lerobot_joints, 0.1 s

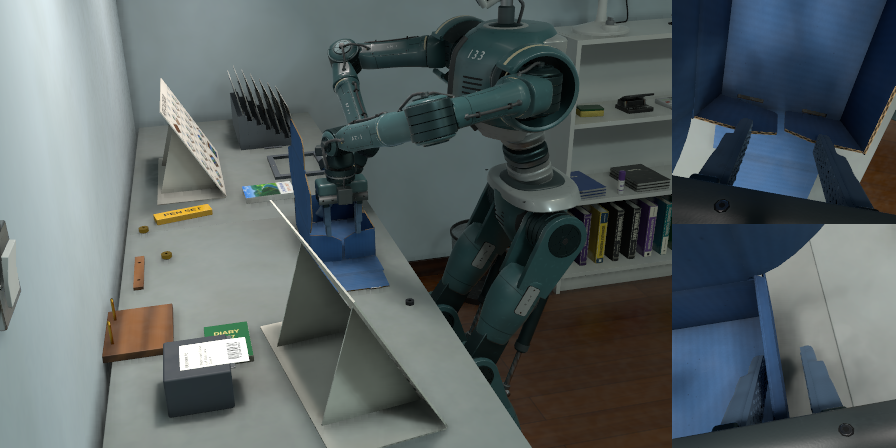R joints 88 27 -125 114 35 -71 105, 460 -123 38, 57 -10 -81, 1 -99 13, 31. L joints 92 31 -111 99 89 -70 -22, 447 116 80, -1 0 -100, -100 0 1, 57. Torso joints 415. Base. Camera 749 1673 786, -17 -90 -40, -98 20 -4
{"right_j1.pos": 87.6, "right_j2.pos": 27.3, "right_j3.pos": -124.5, "right_j4.pos": 113.6, "right_j5.pos": 34.9, "right_j6.pos": -71.2, "right_j7.pos": 105.1, "right_grip.pos": 28, "left_j1.pos": 91.7, "left_j2.pos": 30.6, "left_j3.pos": -111.0, "left_j4.pos": 98.6, "left_j5.pos": 88.9, "left_j6.pos": -69.9, "left_j7.pos": -22.3, "left_grip.pos": 52, "t1.pos": 415.3, "forward.pos": 0.0, "left.pos": 0.0, "turn_left.pos": 0.0}

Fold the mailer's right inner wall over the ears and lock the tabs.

{"right_j1.pos": 85.9, "right_j2.pos": 26.7, "right_j3.pos": -124.9, "right_j4.pos": 111.9, "right_j5.pos": 33.8, "right_j6.pos": -71.0, "right_j7.pos": 105.4, "right_grip.pos": 27, "left_j1.pos": 90.6, "left_j2.pos": 30.3, "left_j3.pos": -111.7, "left_j4.pos": 97.5, "left_j5.pos": 88.5, "left_j6.pos": -69.4, "left_j7.pos": -22.8, "left_grip.pos": 51, "t1.pos": 414.6, "forward.pos": 0.0, "left.pos": 0.1, "turn_left.pos": 0.0}
